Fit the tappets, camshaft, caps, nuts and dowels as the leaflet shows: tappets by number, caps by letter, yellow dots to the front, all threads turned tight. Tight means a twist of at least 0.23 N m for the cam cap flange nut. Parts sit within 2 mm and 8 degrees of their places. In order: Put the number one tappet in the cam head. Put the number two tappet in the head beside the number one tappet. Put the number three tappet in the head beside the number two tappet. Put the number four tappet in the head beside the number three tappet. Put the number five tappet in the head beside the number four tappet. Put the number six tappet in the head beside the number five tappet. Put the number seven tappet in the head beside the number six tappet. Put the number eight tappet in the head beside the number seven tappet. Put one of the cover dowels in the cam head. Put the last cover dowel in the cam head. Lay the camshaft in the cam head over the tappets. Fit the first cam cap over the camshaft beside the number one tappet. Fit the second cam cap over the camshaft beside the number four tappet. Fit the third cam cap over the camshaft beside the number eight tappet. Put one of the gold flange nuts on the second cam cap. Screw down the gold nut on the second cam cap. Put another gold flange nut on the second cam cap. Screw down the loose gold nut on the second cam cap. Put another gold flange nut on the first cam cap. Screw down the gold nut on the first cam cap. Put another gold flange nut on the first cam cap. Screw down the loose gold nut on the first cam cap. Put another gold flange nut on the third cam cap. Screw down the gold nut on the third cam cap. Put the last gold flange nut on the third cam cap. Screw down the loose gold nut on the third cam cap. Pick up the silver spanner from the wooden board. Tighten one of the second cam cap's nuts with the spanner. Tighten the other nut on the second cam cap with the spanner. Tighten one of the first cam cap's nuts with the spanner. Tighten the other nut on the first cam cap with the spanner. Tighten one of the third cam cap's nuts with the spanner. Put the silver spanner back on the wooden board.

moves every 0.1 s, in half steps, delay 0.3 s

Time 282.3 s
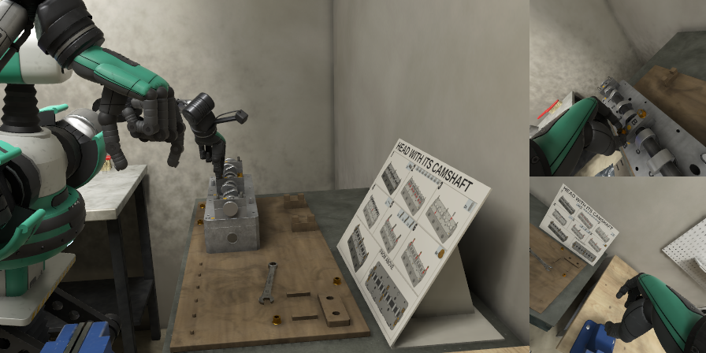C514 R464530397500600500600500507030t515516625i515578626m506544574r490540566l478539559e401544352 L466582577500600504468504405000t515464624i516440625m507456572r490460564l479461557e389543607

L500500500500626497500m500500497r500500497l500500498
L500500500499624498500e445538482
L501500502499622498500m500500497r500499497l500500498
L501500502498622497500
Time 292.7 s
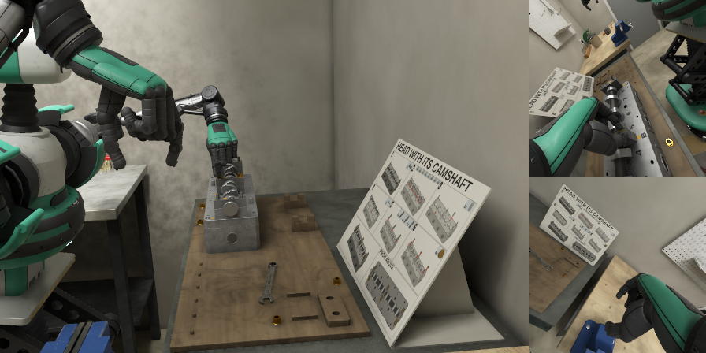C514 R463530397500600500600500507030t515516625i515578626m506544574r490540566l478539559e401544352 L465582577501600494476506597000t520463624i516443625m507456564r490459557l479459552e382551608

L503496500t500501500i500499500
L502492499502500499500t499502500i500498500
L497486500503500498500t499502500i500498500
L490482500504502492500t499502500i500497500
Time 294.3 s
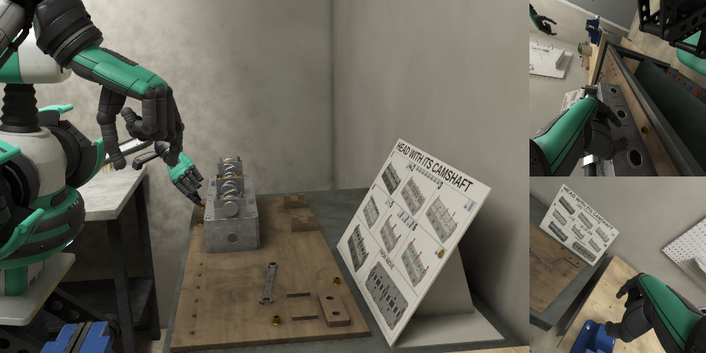C514 R463530397500600500600500507030t515516625i515578626m506544574r490540566l478539559e401544352 L449603578556583504488504599010t515471624i516435625m506456573r490460565l478460559e343583588

hold
L500500500
hold
hold
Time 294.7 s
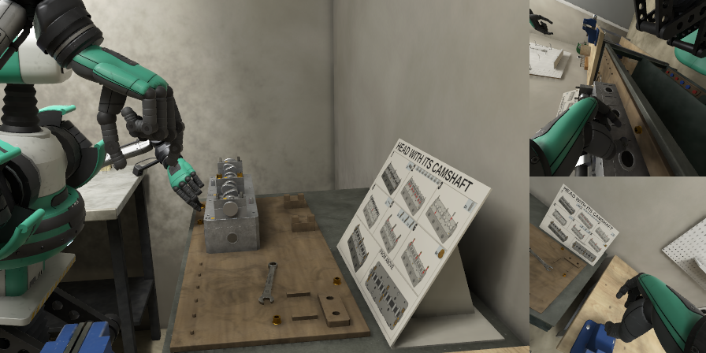C514 R463530397500600500600500507030t515516625i515578626m506544574r490540566l478539559e401544352 L449605579556583503488504599010t515471624i516435625m506457574r490460566l479461560e343582589

hold
L499512498499500498500e493488501
L500526497e487478503
L500536497e486472505
L499536498e489472506
L500532500e492484503
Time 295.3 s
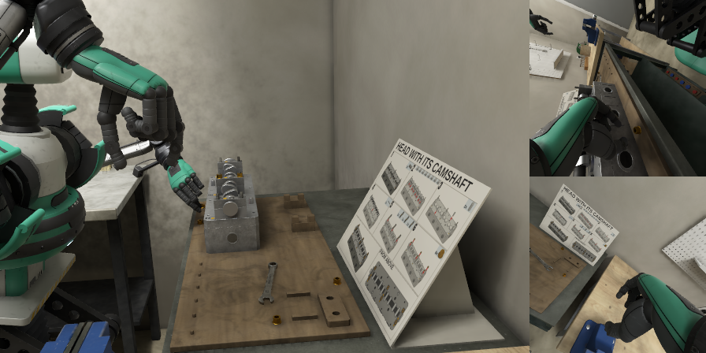C514 R463530397500600500600500507030t515516625i515578626m506544574r490540566l478539559e401544352 L449608578556583503488504599010t515471624i516435625m506457574r490460566l479461560e342580589

L500524500e496494501
L500516500
L500508500
L500504500
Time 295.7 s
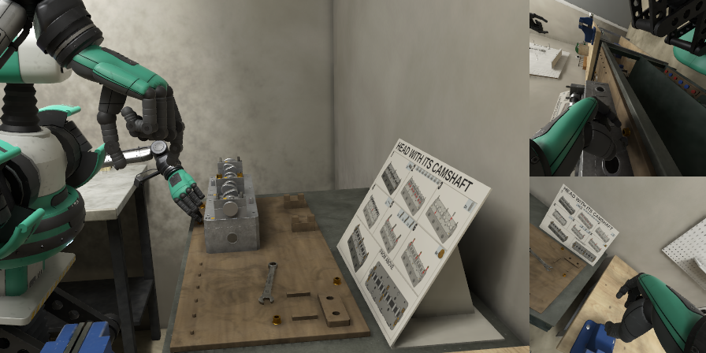C514 R463530397500600500600500507030t515516625i515578626m506544574r490540566l478539559e401544352 L449614578556583503488504599010t515471624i516435625m506457574r490460566l479461560e341576590

L500506500
hold
hold
hold
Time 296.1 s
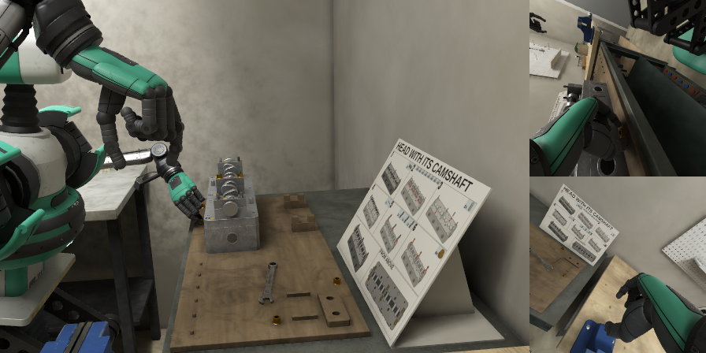C514 R463530397500600500600500507030t515516625i515578626m506544574r490540566l478539559e401544352 L449615578556583503488504599010t514471624i516435625m506457574r490460566l479461560e340576590

L503502500t502496500i500504500
L501500502
Lt501496500i500504500
L502500499t501495500i500504500
Lt501495500i500504500
Lt501495500i500505500
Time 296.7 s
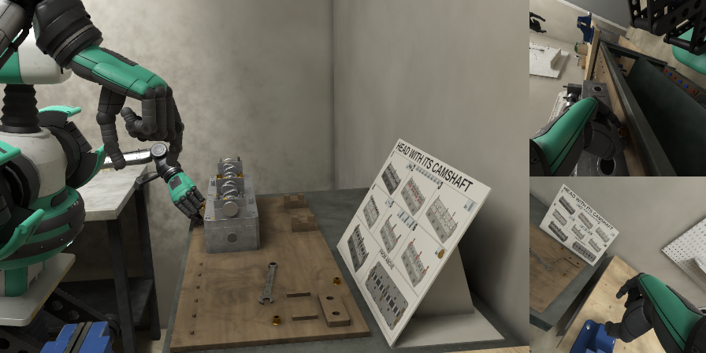C514 R463530397500600500600500507030t515516625i515578626m506544574r490540566l478539559e401544352 L449615579556583503488504599007t514469624i516439625m506457574r490460566l479461560e340576590

Lt501498500i500501500
L500498500t502493498i501505498l500500499
L500486500t502488496i502509496m500500497r500500497l500500497
L500470500t502488496i502510496l501500497
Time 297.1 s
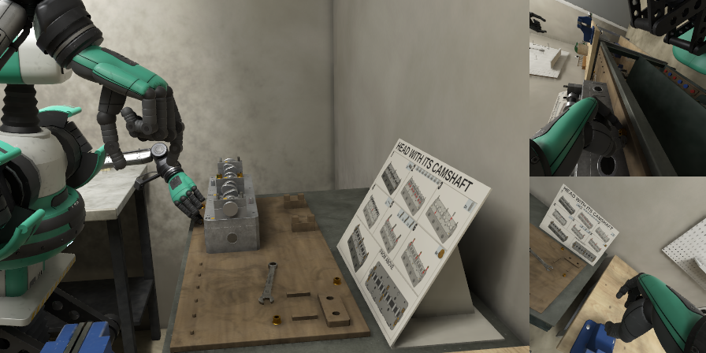C514 R463530397500600500600500507030t515516625i515578626m506544574r490540566l478539559e401544352 L449615578556583503488504599003t514467625i516442626m506457574r490460566l479461560e340576590

L500444500t501493498i501506498m500500497r500500497
L501424502500498500500t500495499i500505499m500500497r500500497l501500498
L503414510500492500500m500500497l500500498e509494508
L507414522500482500500t501494498i501507498m500500497r500499497l500500498e511500507
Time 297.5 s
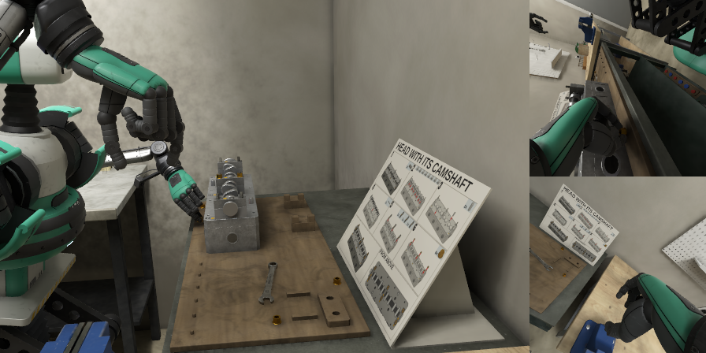C514 R463530397500600500600500507030t515516625i515578626m506544574r490540566l478539559e401544352 L449609578556583503488504599001t515465624i516442625m506457571r490460563l479461557e341575590

L512426544500468500500t501492497i501508497m500500497l500499498
L518440562500454500500t501490497i501509497m500500497r500499498l500499498
L524450580500440500500t501489497i501510497m500500497r499499498l500499498
L529452589500432500500t501490497i501508497m500500497l500499498e506482511
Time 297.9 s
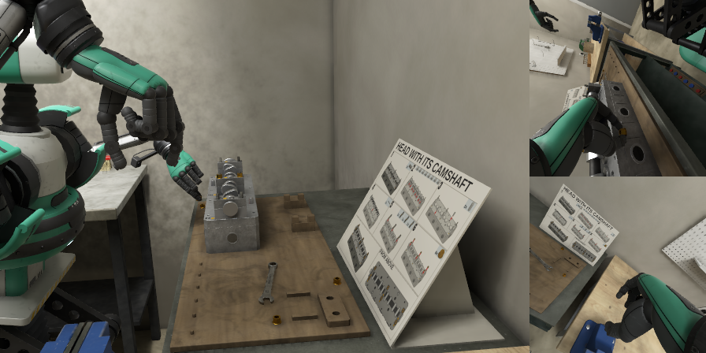C514 R463530397500600500600500507030t515516625i515578626m506544574r490540566l478539559e401544352 L450592583555583510476504597002t514466624i516442625m506456567r491460559l479460554e342574592

L530454594500430500500t502490497i502510496m500499498r500499498e512478516
L529456596500428500500t502488497i502511496m500499498l500499499e515474519
L530462594502428499500t502488496i502512496r500499499e522470521
L529468589502432499500r499499499e528470524
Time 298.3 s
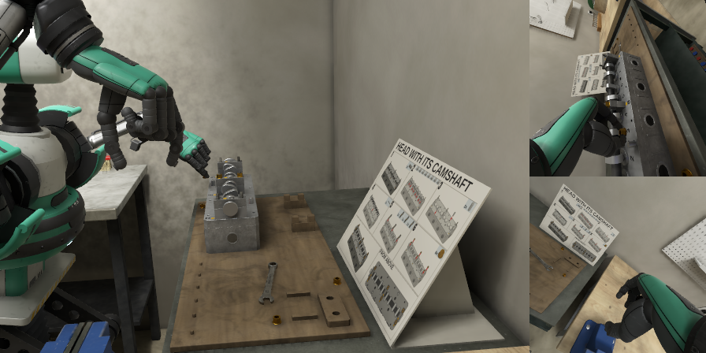C514 R463530397500600500600500507030t515516625i515578626m506544574r490540566l478539559e401544352 L454584599547583529442504581001t514466624i516442625m506456564r490459558l478459552e344570594

L525480574502444499500r499499499
L521492557502458499500
L514500535503474500500
L507504515504488502500
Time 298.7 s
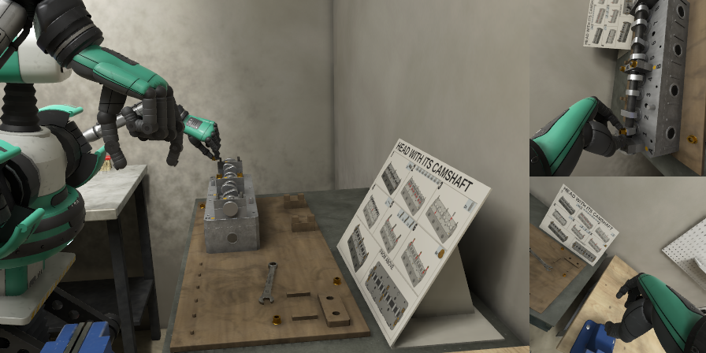C514 R463530397500600500600500507030t515516625i515578626m506544574r490540566l478539559e401544352 L460577618528584547411505545001t514465624i516443625m506455563r490458556l478458551e349564599

L501506504501496502500t501490497i501510496
L498506501500498500500t501494498i501506498
Lt501495499i501505499m500500501r500500501
L499500498502500499500m500500502r500500502l501501501
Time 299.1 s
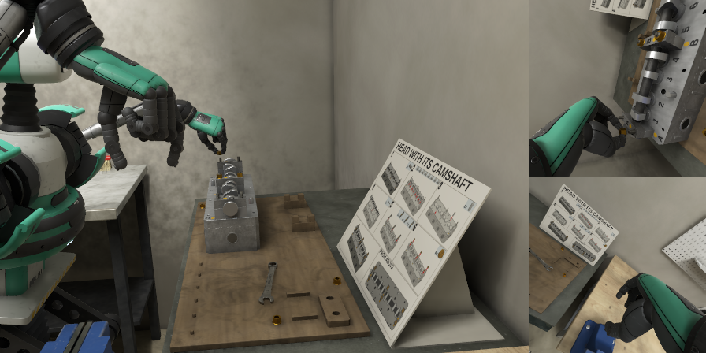C514 R463530397500600500600500507030t515516625i515578626m506544574r490540566l478539559e401544352 L462577624520583552405504531001t514465624i516443625m506455563r490457556l478458551e351562600

L500498497i501505498
Lm500500502l500501501
hold
hold
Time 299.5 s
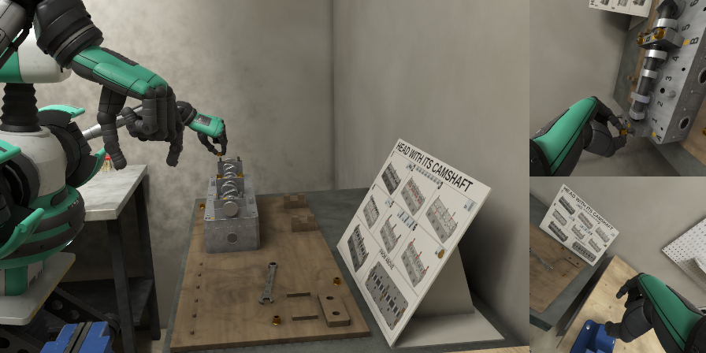C514 R463530397500600500600500507030t515516625i515578626m506544574r490540566l478539559e401544352 L462577624520583552405504530002t514466624i516442626m506455564r490458558l479459552e351562600

L500502500
L503506500
L503508500
hold
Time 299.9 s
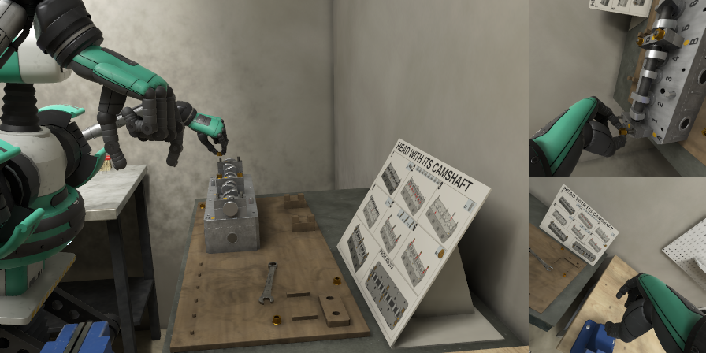C514 R463530397500600500600500507030t515516625i515578626m506544574r490540566l478539559e401544352 L462577624520583552405504530002t514466624i516442625m506455565r490458558l478459552e351562600

L500504500500498500500
L499502498499496498500
L499504498500502500500
L498504501500510500500
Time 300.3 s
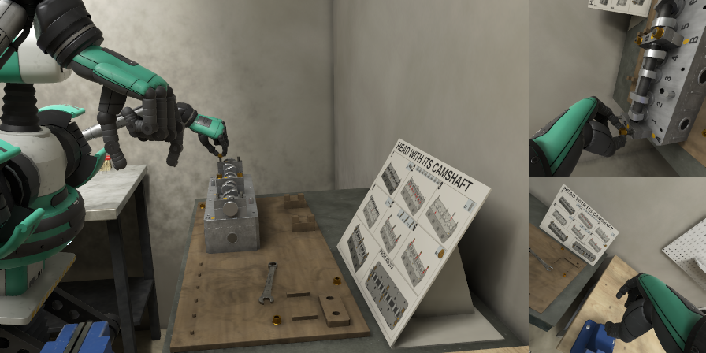C514 R463530397500600500600500507030t515516625i515578626m506544574r490540566l478539559e401544352 L462578624520583552405504530002t514466624i516442625m506455565r490458558l478459552e351562600

L498506501500506500500
L500506500500498500500
Ll501500501
Lr500501501
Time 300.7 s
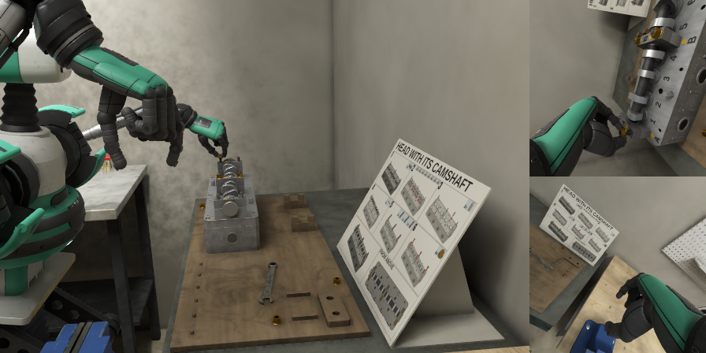C514 R463530397500600500600500507030t515516625i515578626m506544574r490540566l478539559e401544352 L462579624522583551406505533002t514466624i516442625m506455565r490458558l478459552e350563600

hold
L500500500
hold
L500502500
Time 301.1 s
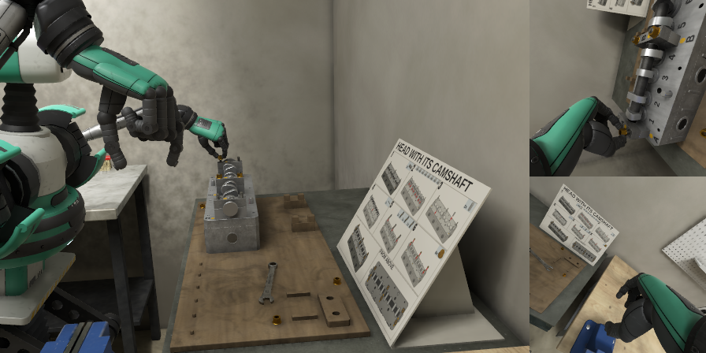C514 R463530397500600500600500507030t515516625i515578626m506544574r490540566l478539559e401544352 L462580624521583552405504531002t514466624i516442625m506455565r490458559l478459553e350562600

L500506500
L500508500
L499506498500506500500
L496504501500536500500e496514495
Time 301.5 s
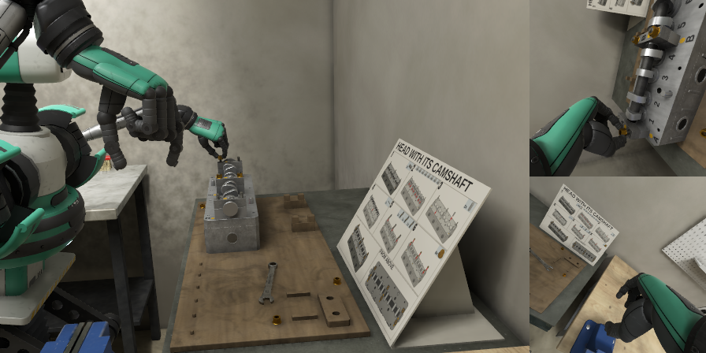C514 R463530397500600500600500507030t515516625i515578626m506544574r490540566l478539559e401544352 L462580624521583552405504531002t514466624i516442625m506455565r490458559l478459553e350562600

L492504503500568500500
L491502507500590500500t502493498i500506499e519518505
L492502509500604500500t502491497i501507498m500500499r500499499l500499499e546504520
L494502512500612500500t502490497i501510497r500499498l500499498e573486532
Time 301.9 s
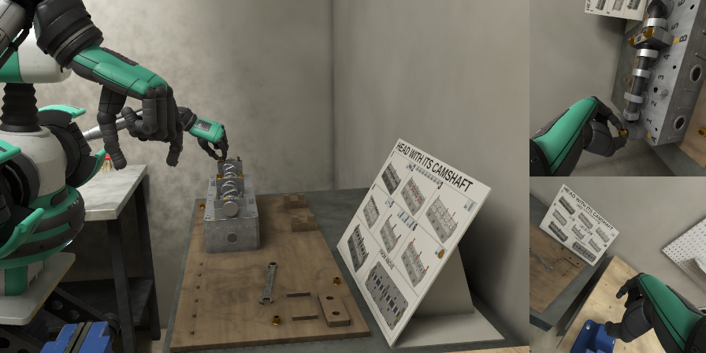C514 R463530397500600500600500507030t515516625i515578626m506544574r490540566l478539559e401544352 L462581624528583548411504545003t514466624i516442625m506455565r490458559l478459553e349564599

L497502512497616500500t502489497i502512496m500500498r500499498e599462540
L500498510497596500500t502488496i502513495r500499498
L501498504499554498500
hold
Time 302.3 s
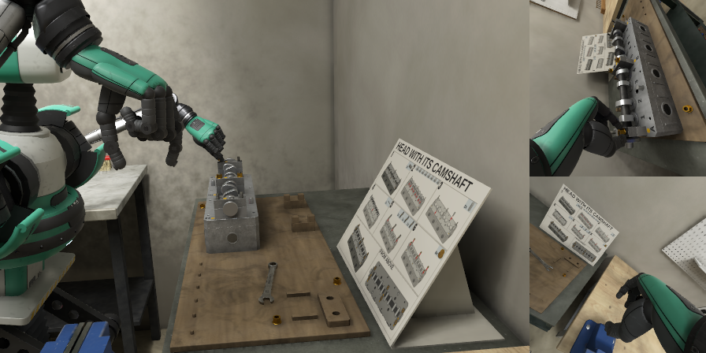C514 R463530397500600500600500507030t515516625i515578626m506544574r490540566l478539559e401544352 L461582625555583512472504596002t514465624i516442625m506455564r490457557l478458552e362562604

L499500498501502502500t500488496i502511496
Lt500489497i502509497m500500499
Lt500495499i501504499
Lt500493498i500505498m500500501r500501500e500488503
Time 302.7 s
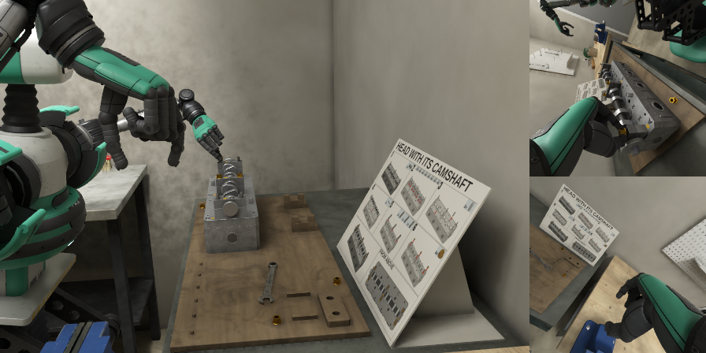C514 R463530397500600500600500507030t515516625i515578626m506544574r490540566l478539559e401544352 L461582625557582499496505600002t515466624i516443625m507455563r490457556l478458551e369558606

Lt500494499i500504499r500501501l501500501e494480502
Lm500500502
Re500502500 Lm500500502r500500501l501501501e497480500
Lt501493498i501506498r500500501
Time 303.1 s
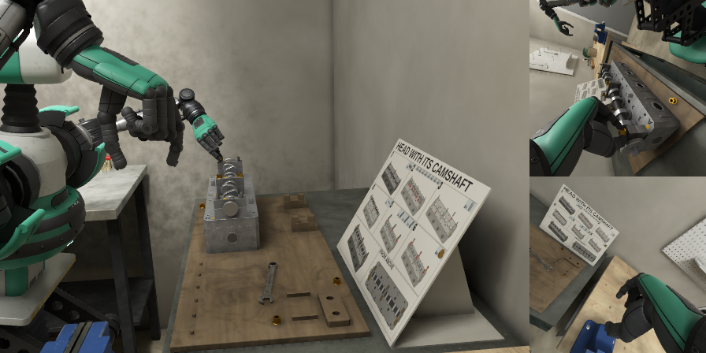C514 R463530397500600500600500507030t515516625i515578626m506544574r490540566l478539559e401544352 L461582625556583499495504600003t514466624i516442625m507455564r490458557l478458551e369556606

Re501500502 Lt501494498i501505498e497476500
Lt501493498
Lt500494498e500476500
Lt501493498
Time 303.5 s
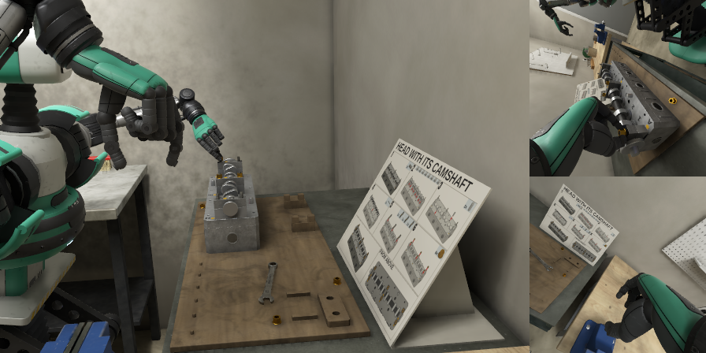C514 R463530397500600500600500507030t515516625i515578626m506544574r490540566l478539559e401544352 L461582625556583499495504600003t514466625i516442625m507455565r490458558l479459552e368553607

Lt500494498e499476498
Lt501493498
L503500498500484503500t500496499i500503499e484476495
L505494496497444510500t500499500i500501500
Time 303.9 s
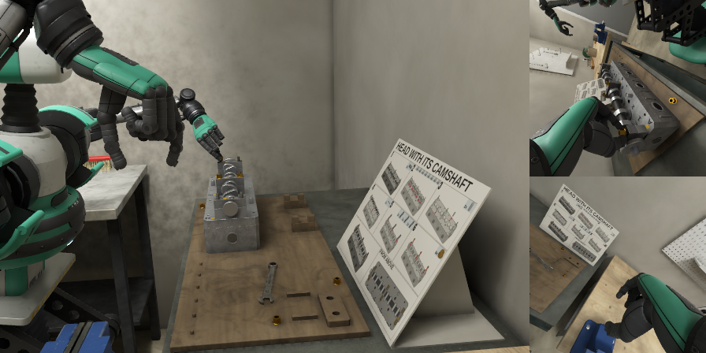C514 R463530397500600500600500507030t515516625i515578626m506544574r490540566l478539559e401544352 L461582625556583499495504600003t515466624i516442625m507455566r490458558l479459553e368549606

L505494494494408515500t500501500i500499500
L504494492492390516500t500502500i500499500
L505496494488390514500t500502500i500498500e437452468
L506496498487398510500
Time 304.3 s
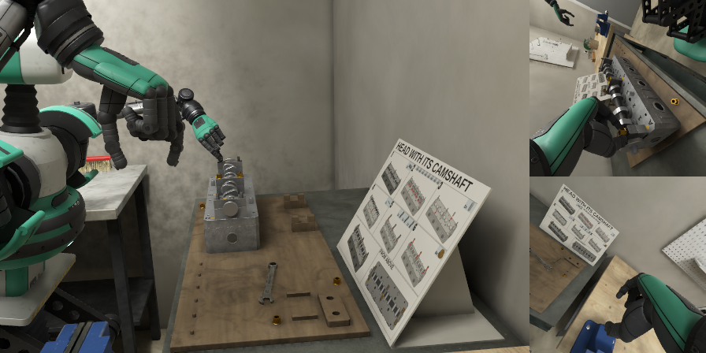C514 R464530397500600500600500507030t515516625i515578626m506544574r490540566l478539559e402544352 L462581625551585511471504596004t515467624i516441625m507455566r490458558l479459553e359543604

L506496501488406507500
L506498501488412504500
L506498501488416501500
L504498502487418500500
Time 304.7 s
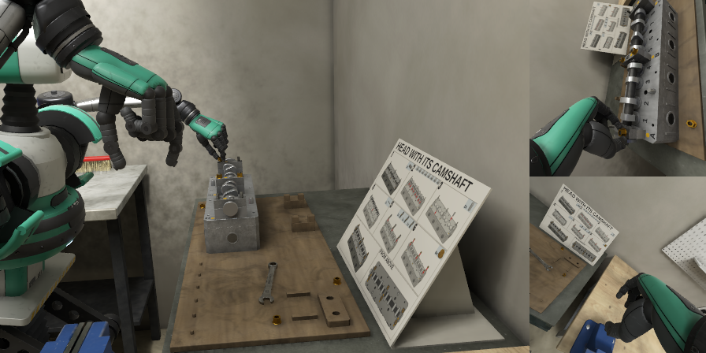C514 R463530397500600500600500507030t515516625i515578626m506544574r490540566l478539559e401544352 L462581625525591533414504551007t514469624i516439625m507455566r490458558l479459553e351531598

L505496504489418499500
L504496505489418496500e548436480
L504496505488414494500i500501499
L502496506485402491500
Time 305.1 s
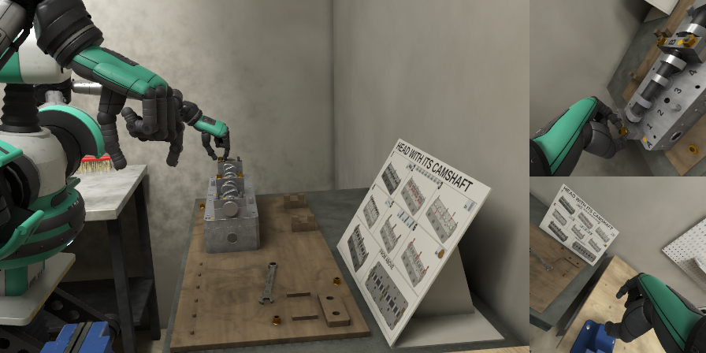C514 R463530397500600500600500507030t515516625i515578626m506544574r490540566l478539559e401544352 L462581625503595532400505495007t514469624i516439625m507455566r490458558l479459553e357514593

L504498505485392487500e565486505
L502498503488386484500
L500498503492386483500i499499501m500500502r500501502l500500501
L500498503495386484500m500502504r500500502l500500503e582498505
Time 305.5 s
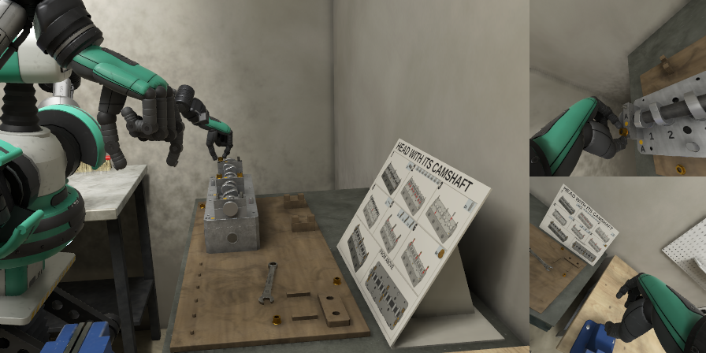C514 R463530397500600500600500507030t515516625i515578626m506544574r490540566l478539559e401544352 L462581625490597520423505437007t514469624i516439625m507455566r490458558l479459553e369508593

L498500501497386482500i499499500r500500502
L497502500501386482500i500499500m500501504r500500502l500500503e585496492
L494502499503400485500r500500502
L496500498504440492500m500500502r500500502
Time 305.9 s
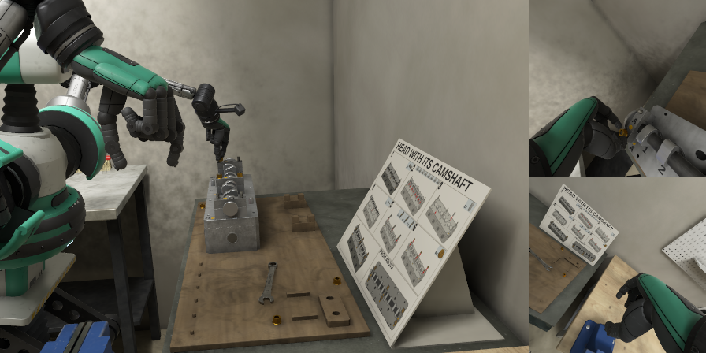C514 R463530397500600500600500507030t515516625i515578626m506544574r490540566l478539559e402544352 L463580625492600505501506400006t514469624i515438625m507457569r490458560l479460555e385507593

L497500500500478497500m500500502r500500502l500500502
Lt501500500r500500502
L497500500m499499502
Lt500496500i500504500r500502503l501501502
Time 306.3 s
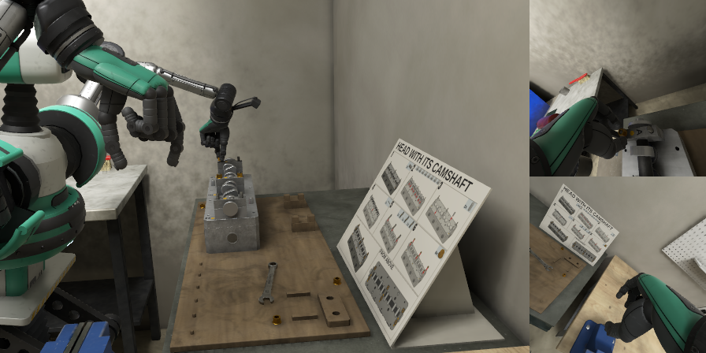C514 R464530397500600500600500507030t515516625i515578626m506544574r490540566l478539559e401544352 L462581625497600505546506412007t514469624i515437625m507457572r490458563l478460557e394507592

L500502500t500495500i500505500
L501502502t500495500i500505500r500501501
L501502502t500499500i500502500
L500502500499514498500t501495498i501506498l500500499
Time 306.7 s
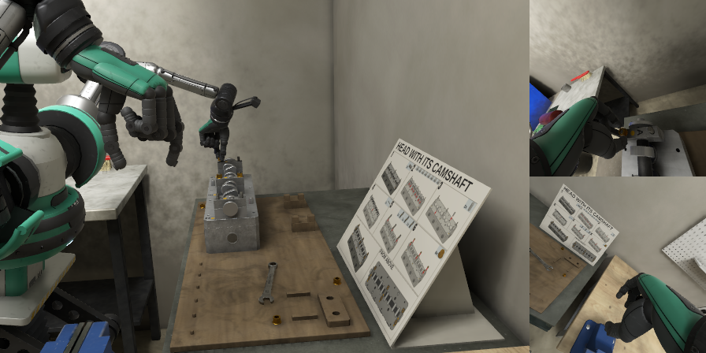C514 R463530397500600500600500507030t515516625i515578626m506544574r490540566l478539559e401544352 L462581625497600505547505412005t515467624i515439626m506457574r490460566l479460559e394507592

L500502503499554498500t502490497i502511496m500500497r500500497l500500497
L500500503500594500500t502487496i502514495e405502511
L498498501502614499500t502487496i502512496m500500497r500500497l501500497
L498498501502618499500m500500497r500500497l501499498e387506494
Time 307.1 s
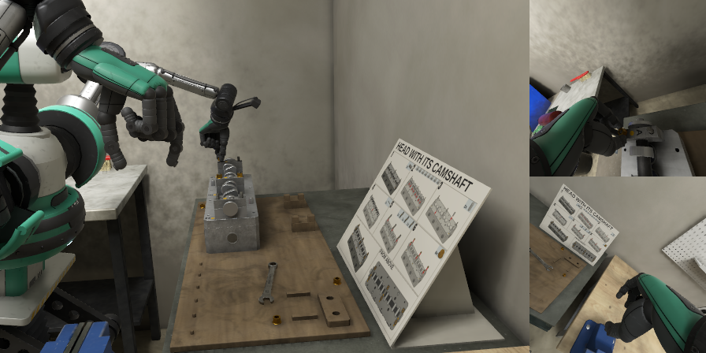C514 R464530397500600500600500507030t515516625i515578626m506544574r490540566l478539559e401544352 L462581625499600504533505406002t515466624i516442625m506456573r490460565l479461559e390508593

L500500500502618499500t501486495m500500497r500500497l501499498
L500498500502612499500t500487496m500500497r500500497l500500498
L500498500502600499500
L501498502502588499500m500500497r500499497l500500498
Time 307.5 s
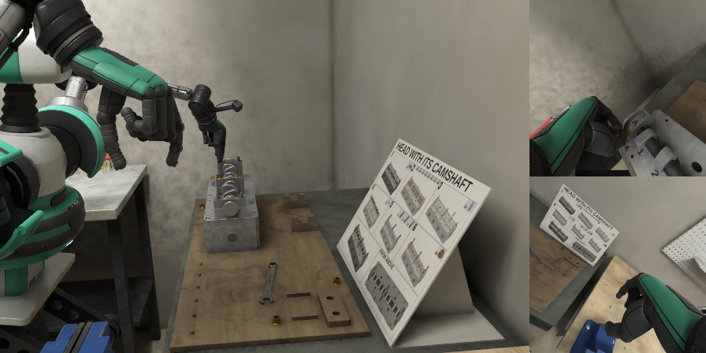C514 R463530397500600500600500507030t515516625i515578626m506544574r490540566l478539559e401544352 L462581625502600504463505407001t516465624i516442625m506456570r490460562l479460556e368510593

L501500502500582500500e462574527
L500500503500584500500m500500497l500499498e471610541
L500500500500588500500m500500497r499499498e493620543
L502500499500596500500
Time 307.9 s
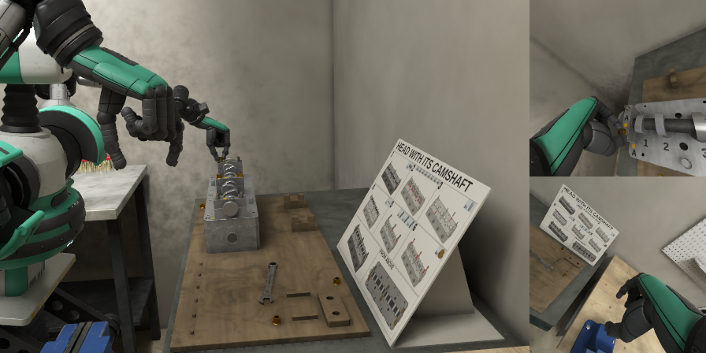C514 R463530397500600500600500507030t515516625i515578626m506544574r490540566l478539559e402544352 L462581625505600502410505457001t515465624i516442625m506456566r490459558l479460553e356519596

L502500499500604500500
L502500499500612500500m500499499r500498499l500499499
L503500498500616500500
L502500499500618500500
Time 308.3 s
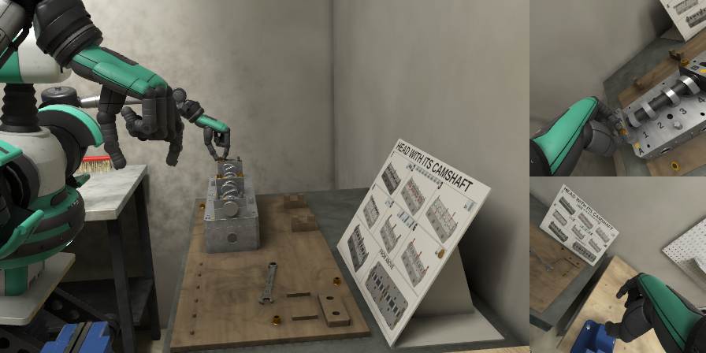C514 R463530397500600500600500507030t515516625i515578626m506544574r490540566l478539559e401544352 L462581625506600500401506511001t516465624i516442625m506456563r490459556l478459552e359539603

L502500499501620502500
L500500497500594503500
L500500497498550504500
hold
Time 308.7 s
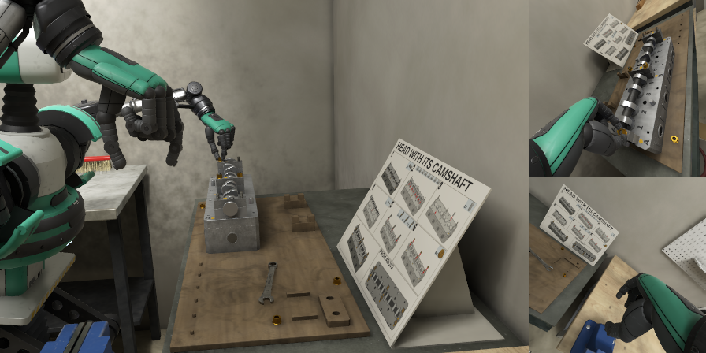C514 R463530397500600500600500507030t515516625i515578626m506544574r490540566l478539559e401544352 L463581625505600496448506585002t516465625i516443625m506455563r490457556l478458551e382549608

hold
hold
hold
L499500498501500502500
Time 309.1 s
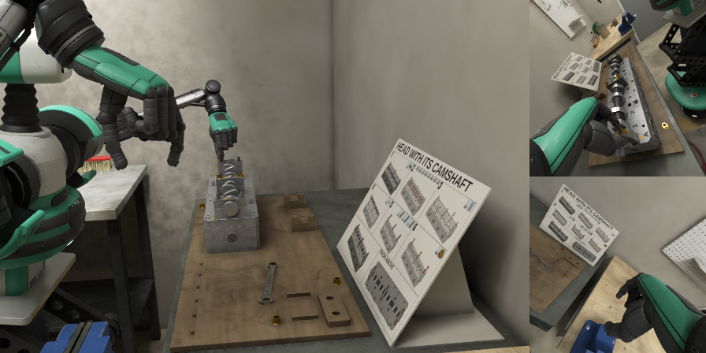C514 R463530397500600500600500507030t515516625i515578626m506544574r490540566l478539559e401544352 L463581625503600495467506594002t517466625i516443625m506455563r490457556l478458551e391551607

hold
L499500498500488503500t498490497i501507498
L499498498500446503500t499497499i500502499
L499496498500402503500t500501500i500499500
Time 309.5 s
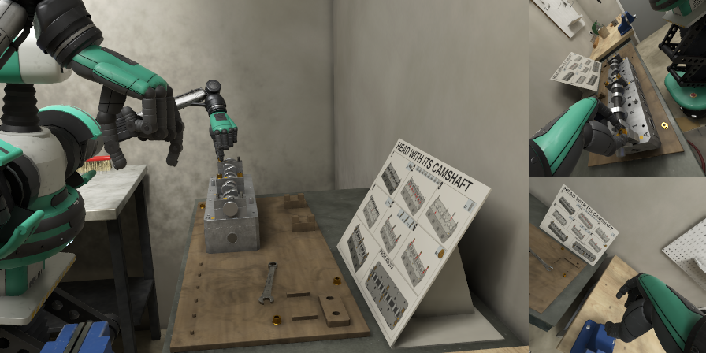C514 R463530397500600500600500507030t515516625i515578626m506544574r490540566l478539559e401544352 L463581625503600495468506594002t517466625i516443625m506455563r490457556l478458551e391551607

L494496499500376500500i500498500
L494496499500374500500t501501500i500498500
L496498498499382498500t502501500i500498500
L499500498499392498500t501502500i499498500
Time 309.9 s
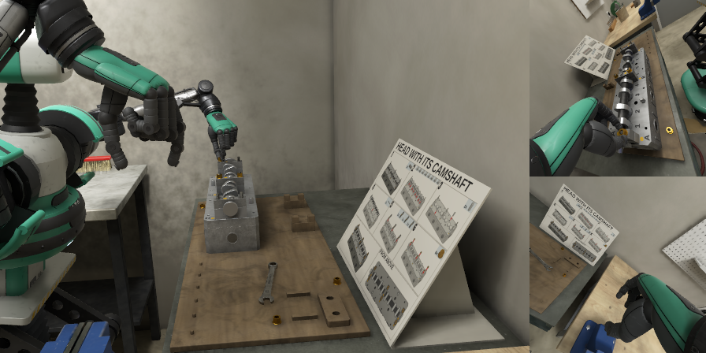C514 R464530397500600500600500507030t515516625i515578626m506544574r490540566l478539559e401544352 L463581625504600497430505571005t515469625i516442625m506455563r490457556l478458551e372544607

L497500500499400498500t500501500m500500501r500501501l500500501
L497500500500408500500i499498500m500499504r500501502l500501501
L499498498500412500500t499499499m500501506r500502506l501502505e506408465
L502498499500414500500i500499500m500502508r500501504l500501503
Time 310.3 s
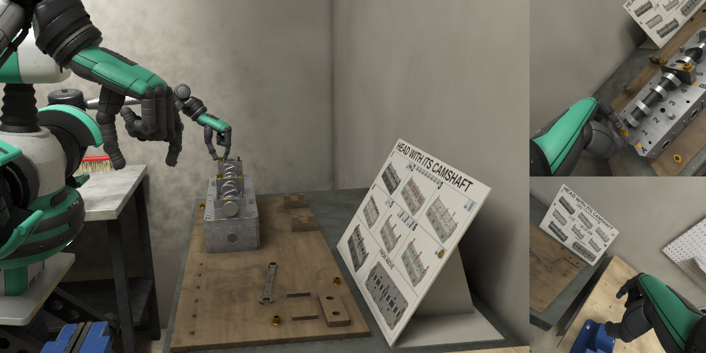C514 R463530397500600500600500507030t515516625i515578626m506544574r490540566l478539559e401544352 L463581625505600500400505500008t517470625i516439625m506455563r490457556l478458551e356531600

L502498499500414500500t499500500l501501505e542424472
L500500500500412500500t499500500m500500502r500502503l501501504
L500502500500400500500m500500502r500502504
L501500502500386500500m500500502l500500502e592478507
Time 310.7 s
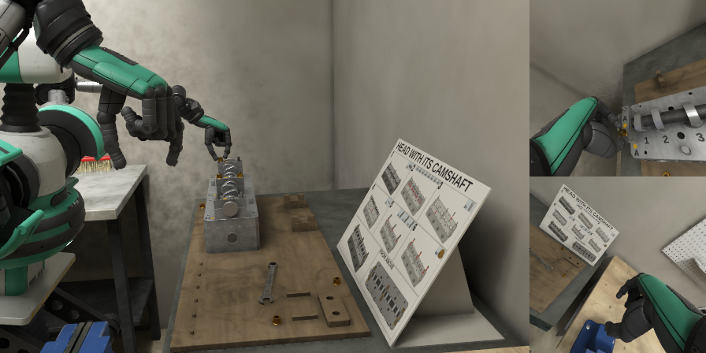C514 R463530397500600500600500507030t515516625i515578626m506544574r490540566l478539559e401544352 L462581625504600503423505436008t516469624i515437625m506457571r490459561l478460555e360514594

L501498502500376500500r500500502
L500498500501372502500m500500502r500499501l500500501e625494504
L498500501501370502500r500499501e629498493
L498500501498372501500r500499501
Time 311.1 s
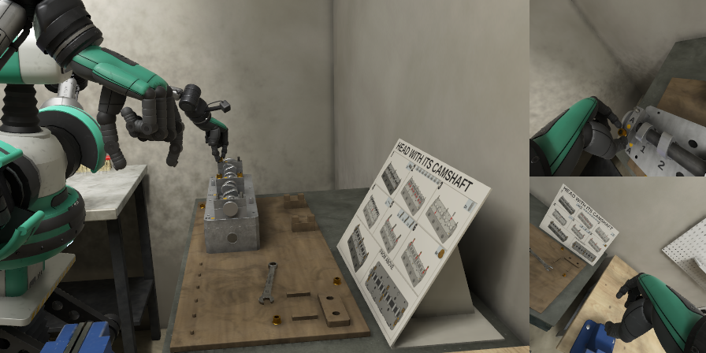C514 R463530397500600500600500507030t515516625i515578626m506544574r490540566l478539559e401544352 L462581625502600505477505403007t515469624i515437625m506457573r490461564l479461559e376509594

L499500498498408501500
L499500498498456501500
hold
hold
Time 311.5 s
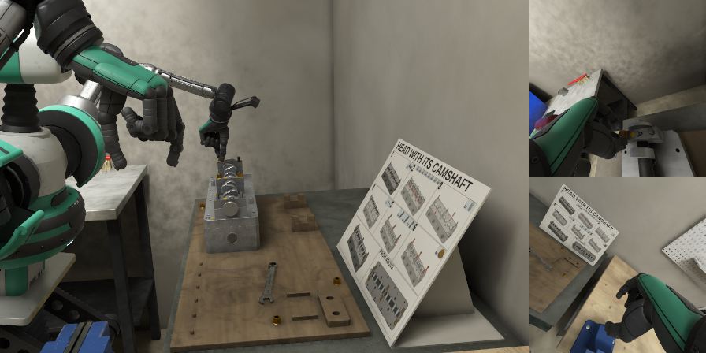C514 R464530397500600500600500507030t515516625i515578626m506544574r490540566l478539559e401544352 L462581626498600505560506420007t515469624i515437625m506457574r490460566l479461560e399509592

L497500500
hold
Lt500496500i500504500
L502504499497500500500t500495500i501505500
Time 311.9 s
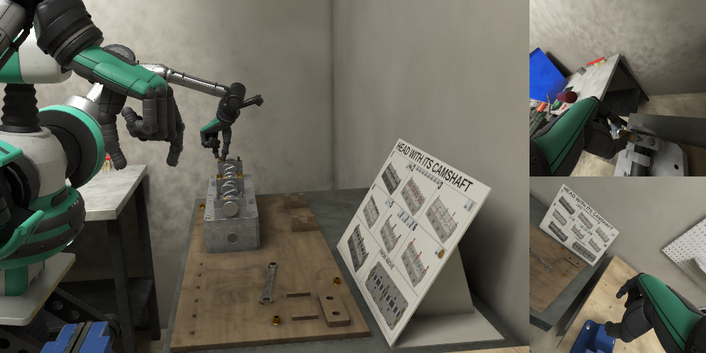C514 R463530397500600500600500507030t515516625i515578626m506544574r490540566l478539559e401544352 L462580625497600505567506426008t515469624i515437625m506457574r490460566l479461560e400509592

L500504497t499500500i501505500
L499504498t500501500i500504500
L500502500500514500500t500495498i500505498m500500499
L500502500500558500500t501489497i501509496m500500497r500500497l500500497e449490506
